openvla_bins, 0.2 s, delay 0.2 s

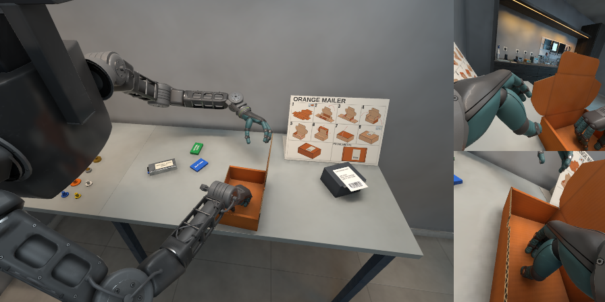R 37 211 882, -2 72 69, 63 -53 57, 27, tips 14 26 124, 21 69 126, 4 68 125, -12 69 121. L 126 -46 952, -1 98 -19, -90 7 43, 57, tips 15 -11 125, 21 -83 126, 4 -83 125, -12 -84 122. Base. Camera 1607, -2 -75 -66

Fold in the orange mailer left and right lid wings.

128 128 128 128 128 128 92 129 127 128 128 128 128 129 129 128 128 128 128 130 124 129 116 111 131 151 128 128 128 128 128 128 128 128 128 128 128 128 128 128 128
